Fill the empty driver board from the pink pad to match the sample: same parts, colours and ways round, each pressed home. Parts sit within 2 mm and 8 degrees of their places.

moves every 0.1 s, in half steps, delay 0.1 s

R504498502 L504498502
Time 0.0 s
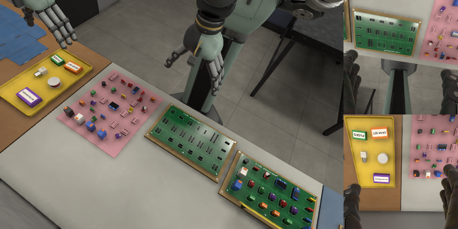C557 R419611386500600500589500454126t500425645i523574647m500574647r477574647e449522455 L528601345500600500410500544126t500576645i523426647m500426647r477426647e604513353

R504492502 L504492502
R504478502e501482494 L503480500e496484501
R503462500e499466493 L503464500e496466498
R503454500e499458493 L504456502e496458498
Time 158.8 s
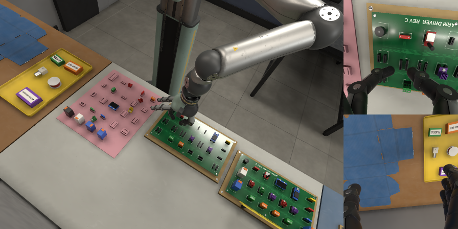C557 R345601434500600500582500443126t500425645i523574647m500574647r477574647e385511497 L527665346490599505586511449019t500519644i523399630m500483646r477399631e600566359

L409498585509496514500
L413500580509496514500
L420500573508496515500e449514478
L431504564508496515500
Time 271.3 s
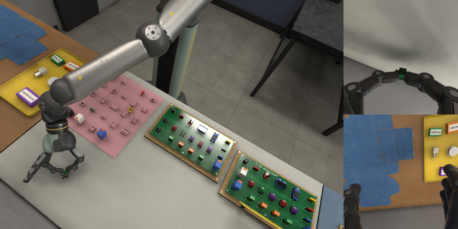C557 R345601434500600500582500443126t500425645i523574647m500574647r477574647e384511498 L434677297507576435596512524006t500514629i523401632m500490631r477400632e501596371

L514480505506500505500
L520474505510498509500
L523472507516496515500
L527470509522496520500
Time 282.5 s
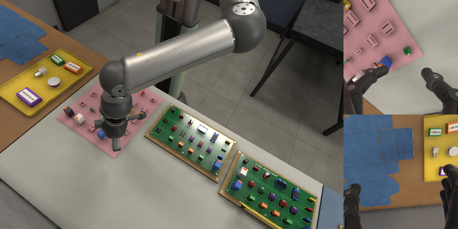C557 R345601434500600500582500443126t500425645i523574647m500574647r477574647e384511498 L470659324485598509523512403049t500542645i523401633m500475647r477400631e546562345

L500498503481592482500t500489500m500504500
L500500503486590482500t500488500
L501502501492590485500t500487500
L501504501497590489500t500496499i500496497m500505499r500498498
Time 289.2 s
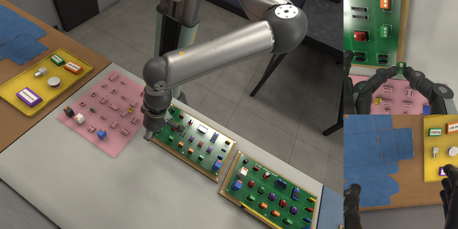C557 R345601434500600500582500443126t500425645i523574647m500574647r477574647e384511498 L508663331502600505457505410006t500513644i523421645m500489646r477413641e572563347

L576498518501404501500
L574502517503402500500
L564506516503404500500
L557510514501404501500e559502533
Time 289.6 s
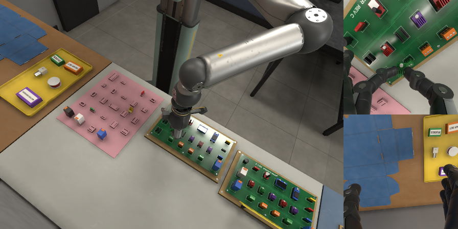C557 R345601434500600500582500443126t500425645i523574647m500574647r477574647e384512498 L525663335497600506528506404006t500513644i523421645m500489646r477413641e591565354

L542514511501414501500e545500528
L526518507501430501500
L513518504500454500500
L506514503500480500500
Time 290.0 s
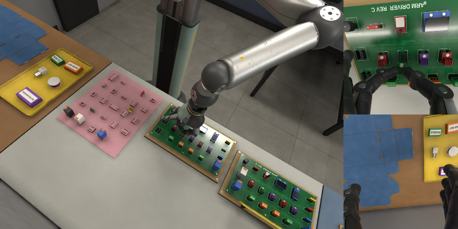C557 R345601434500600500582500443126t500425645i523574647m500574647r477574647e384512497 L533666337493600504576508436006t500513644i523421645m500489646r477413641e602566360

L500508503
L500504503
hold
hold
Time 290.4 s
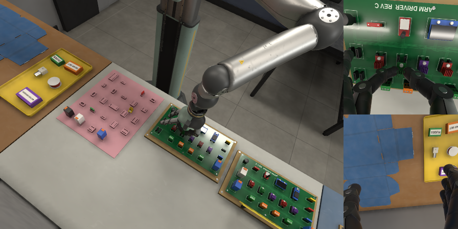C557 R345601434500600500582500443126t500425645i523574647m500574647r477574647e384512497 L534669337493600503585508447006t500513644i523421645m500489646r477413641e602567361

hold
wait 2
L499498501
hold
hold
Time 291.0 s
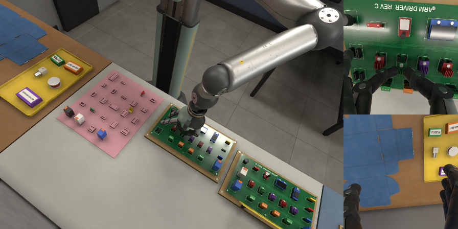C557 R345601434500600500582500443126t500425645i523574647m500574647r477574647e384512497 L534669337493600503585508447006t500513644i523421645m500489646r477413641e602567361

hold
L500500503
L499502504500498500500
L500506506
L502508504
L501510501
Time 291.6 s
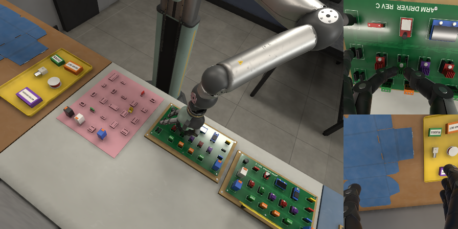C557 R345601434500600500582500443126t500425645i523574647m500574647r477574647e384512497 L534670337493600503585508448006t500513644i523421645m500489646r477413641e602567360

L501510501
L502512504
L503514503
L503516503
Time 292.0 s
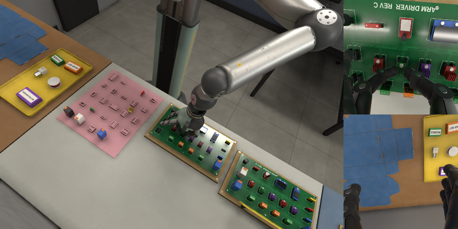C557 R345601434500600500582500443126t500425645i523574647m500574647r477574647e384512497 L534672337493600503585508448005t500512644i523421645m500489646r477413641e601568360

L504518504
L504518504
L504522504
L504524504
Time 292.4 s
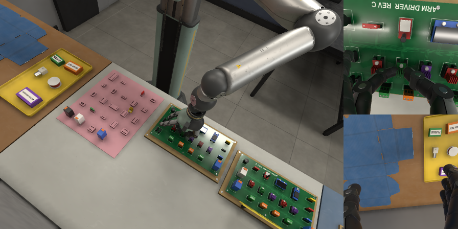C557 R345601434500600500582500443126t500425645i523574647m500574647r477574647e384512497 L534673337492600503585508448005t500512644i523421645m500489646r477413641e601568360

L501500501
hold
hold
hold
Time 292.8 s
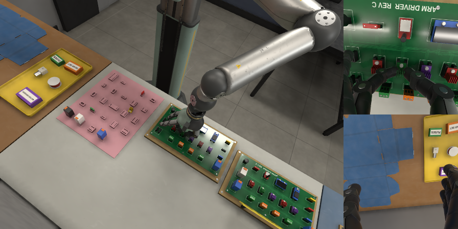C557 R345601434500600500582500443126t500425645i523574647m500574647r477574647e384512497 L534673337493600504585508448005t500512644i523421645m500489646r477413641e601568360

hold
L501502501
L500502503t500488495m500519491r500499499
Lt500499500m500502500r500499500
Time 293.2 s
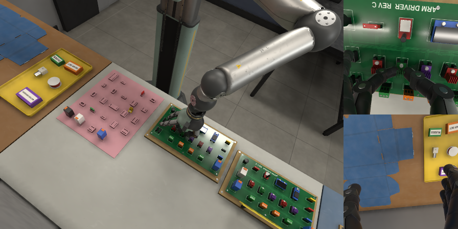C557 R345601434500600500582500443126t500425645i523574647m500574647r477574647e384512497 L534673337493600503585508448005t500512644i523421645m500489646r477413641e601568360

Lt500501500m500499500
Lr500499499
Lt500501500
L501500501m500499500r500501501
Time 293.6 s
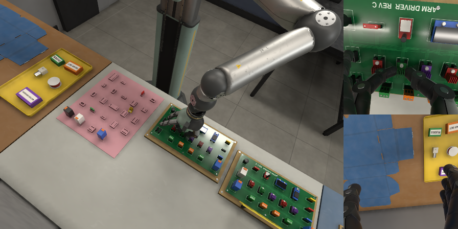C557 R345601434500600500582500443126t500425645i523574647m500574647r477574647e384512497 L534673337493600503585508448009t500514644i523421645m500488646r477413641e601568360

L501496501t500503500m500497500r500502502
L501490501t500504500m500497500r500501501
L500482503r500499500
L499472504t500502500i500493496m500498500r500494496
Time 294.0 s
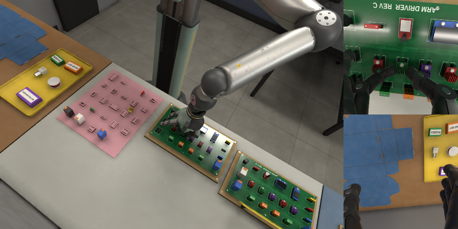C557 R345601434500600500582500443126t500425645i523574647m500574647r477574647e384512497 L534672337493600504585508448014t500517644i523421645m500485646r477414642e601568360

L491468513i500486492m500498500r500493495
L476468529i500485491r500488491
L462476547i500487491
L449484562i500489491r500493495
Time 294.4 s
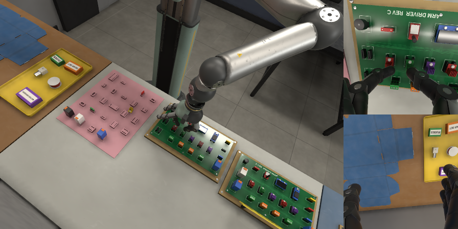C557 R345601434500600500582500443126t500425645i523574647m500574647r477574647e384512497 L532666340492600503585508448017t500518644i523410639m500483646r477409639e602567360

L438492574t500501500i500491493r500496497
L429496584501500501500r500496497e441508467
L426498590r500495496e428506464
L423498593e411508461
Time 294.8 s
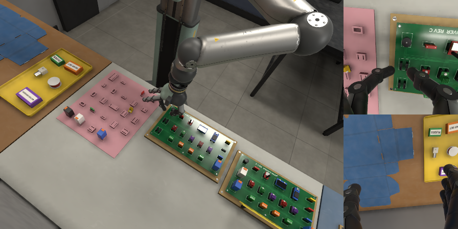C557 R345601434500600500582500443126t500425645i523574647m500574647r477574647e384512497 L517664358492600504585508448018t500519644i523398629m500483646r477401633e593568355

L422500591
L427500585r500498498
L434502581e399514478
L444506570e402500483
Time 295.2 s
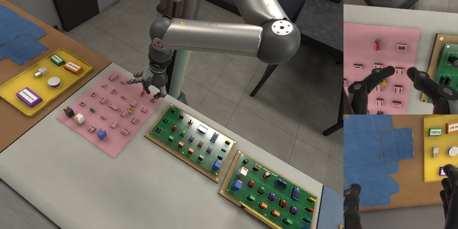C557 R345601434500600500582500443126t500425645i523574647m500574647r477574647e384512497 L502664375493600504585508448018t500519644i523398629m500483646r477398630e572571348

L456514554e416500491
L473524535e449512497
L488526519
L497522506
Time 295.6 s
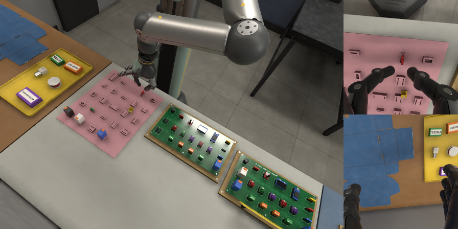C557 R345601434500600500582500443126t500425645i523574647m500574647r477574647e384512498 L491669387493600503585508448019t500519644i523398629m500483646r477397629e554572346

L501514501500502503500
hold
hold
hold
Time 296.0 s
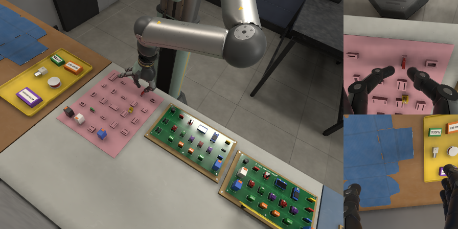C557 R345601434500600500582500443126t500425645i523574647m500574647r477574647e384512498 L491671387492600504585509447019t500519644i523398629m500483646r477397629e554575346

hold
hold
L503500500
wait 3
L504510498501498499500t500498500m500502500
L507522498m500504499r500501501
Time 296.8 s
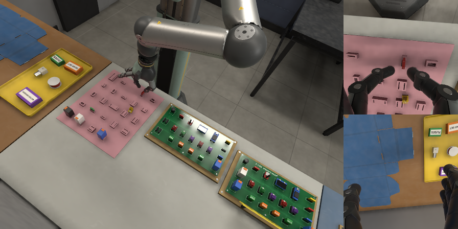C557 R345601434500600500582500443126t500425645i523574647m500574647r477574647e384512498 L491671387492600504585509447019t500519644i523398629m500483646r477397629e554575346

L506526500t500492498i500502502m500513495r500504504
L503524500t500499501i500500499m500500501r500499500
L503520500t500497499i500501500m500505499r500501500
L501514501t500502502i500498498m500494503r500498498
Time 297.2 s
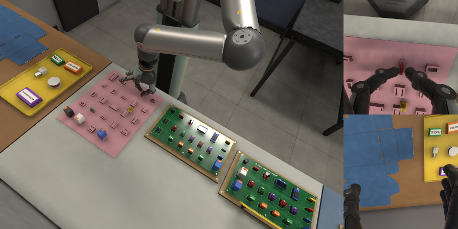C557 R345601434500600500582500443126t500425645i523574647m500574647r477574647e384512498 L492677387493600504585509448007t500515644i523399630m500491644r477399631e554578347

Lt500502501
Lt500502501i500496496r500497498
Li500496496r500496496
Lr500498498
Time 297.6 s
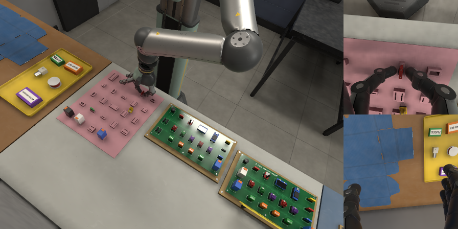C557 R345601434500600500582500443126t500425645i523574647m500574647r477574647e384512498 L492678387493600504585509448013t500517645i523400631m500485647r477400631e554579347

Lt500498500i500497497m500502500
Lt500495500m500505500
Lm500506500
Lt500495500m500506500
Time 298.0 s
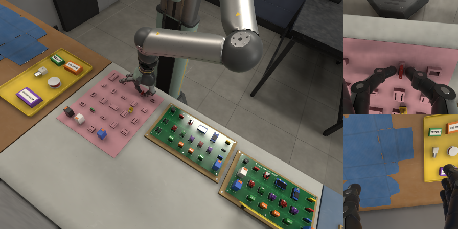C557 R345601434500600500582500443126t500425645i523574647m500574647r477574647e384512498 L492678387493600504585509448011t500515645i523401632m500486647r477398629e554579347

Lt500495500m500506500
Lt500495500m500506500
Lt500496498m500507497
L503494500t500495497i500498498m500509495r500503503
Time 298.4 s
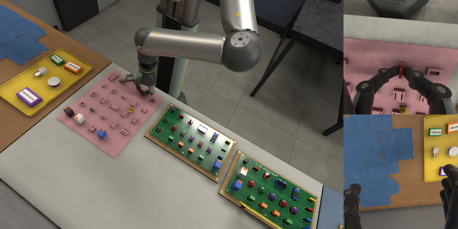C557 R345601434500600500582500443126t500425645i523574647m500574647r477574647e384512498 L492678387493600504585509448002t500511645i523401632m500492648r477398629e554579347

L503486500t500493497i500499499m500511495r500505504
L503476500t500492498m500511496r500505504
L506466497t500492497i500500499m500512495
L515456489500510500500t500491497i500500499m500513494r500505503
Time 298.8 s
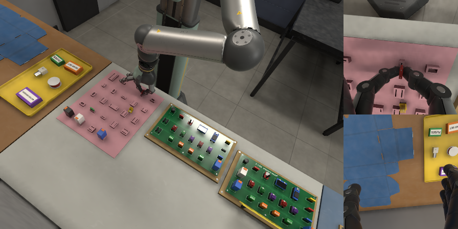C557 R345601434500600500582500443126t500425645i523574647m500574647r477574647e384512498 L492676387492600504585509448000t500510645i523403634m500493647r477402633e555578347

L529448480500522500500t500491496i500500499m500515493r500505504
L548452465500534500500e564456501
L564462450500542500500t500489495i500498498m500517491r500504503e587460509
L582474437500544500500t500488495m500518491e608470521
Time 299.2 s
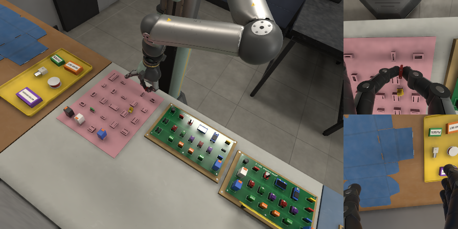C557 R345601434500600500582500443126t500425645i523574647m500574647r477574647e384511498 L498666382493600505576509436000t500510645i523407637m500493647r477406636e564570346

L596486428499544499500t500488494i500497498m500520490r500503502e615480532
L601494425499546499500t500487494i500497498m500521489r500503502e608482539
L599498425500546500500
L599498425500548500500t500486493i500499499m500523487r500503502
